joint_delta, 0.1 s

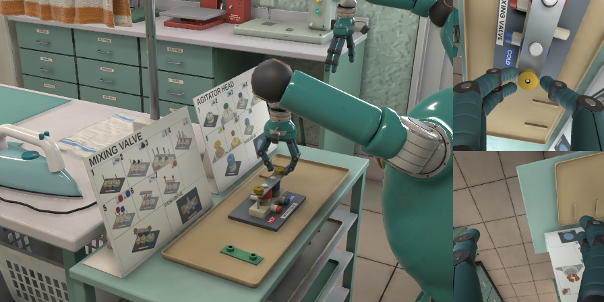R joints -38 147 70 78 127 -99 -57, 453 -273 323, 0 0 -100, 0 100 0, 126, tips 0 -75 146, 12 74 147, -12 74 147. L joints 120 57 -104 108 -69 68 87, 429 122 105, -1 0 -100, 94 33 -2, 30, tips 0 24 145, 12 -23 146, -12 -23 146. Torso joints 472. Base. Camera -342 1385 798, 55 -73 -40, -80 -61 0

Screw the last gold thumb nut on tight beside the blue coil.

R501500500501500500500500 L516501478505508481736501t500500500i500500500m500500500 B500500500
